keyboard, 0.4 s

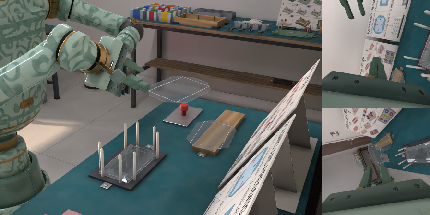R -56 296 853, 59 49 64, -33 87 -36, 24. L -39 373 978, 76 11 -64, -10 99 6, 0. Base. Camera 583, 1 41 91, 100 -2 0

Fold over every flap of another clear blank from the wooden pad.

R> r1 s1 L> a21 r6 s10 e3
